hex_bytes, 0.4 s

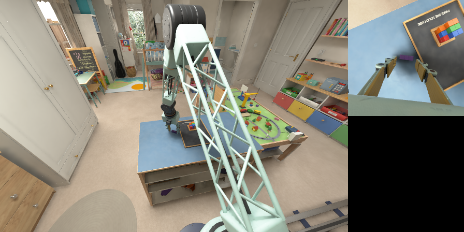R -4 762 763, 10 96 24, 93 0 -38, 73. Camera 816, 0 62 79, 100 0 0

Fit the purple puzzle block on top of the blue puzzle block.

8057FF84F8147FF807960
